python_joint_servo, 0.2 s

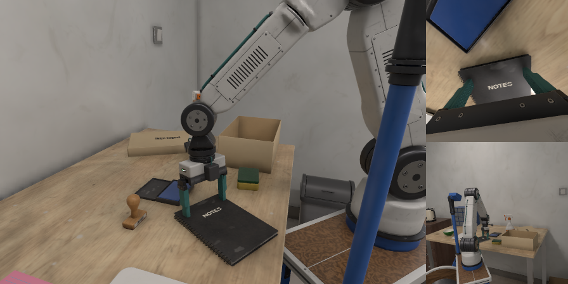R joints -61 17 121 6 46 43, 446 391 26, -10 -2 -100, 24 -97 0, 108. Camera -82 641 402, 84 -43 -34, -45 -89 2
arm.servo_j([-1.071, 0.300, 2.106, 0.102, 0.806, 0.753])
arm.gripper.move(0.108)

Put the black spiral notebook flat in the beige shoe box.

arm.servo_j([-1.070, 0.304, 2.125, 0.102, 0.795, 0.646])
